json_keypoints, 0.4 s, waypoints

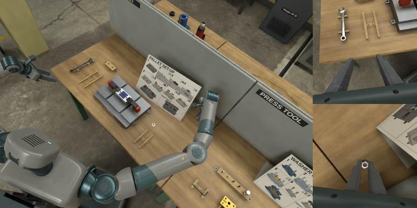R 700 -566 97, 0 0 -100, 90 43 0, 16. L 553 415 181, 48 -22 -85, -42 -91 0, 60. Base. Camera 25 -387 1239, 50 9 -86, 34 -93 10
{"right": {"points": [699.3, -565.4, 216.5, 683.3, -573.6, 96.5, 716.0, -558.2, 96.5]}, "left": {"points": [495.3, 442.3, 283.0, 536.3, 379.3, 181.3, 569.8, 451.7, 181.2]}, "base": [0.0, 0.0, 0.000]}

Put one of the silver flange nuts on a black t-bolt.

{"right": {"points": [684.3, -407.7, 263.6, 678.4, -415.5, 143.5, 689.8, -399.0, 143.6]}, "left": {"points": [495.6, 442.4, 282.9, 536.7, 379.3, 181.3, 570.1, 451.8, 181.2]}, "base": [0.2, 0.1, 0.000]}
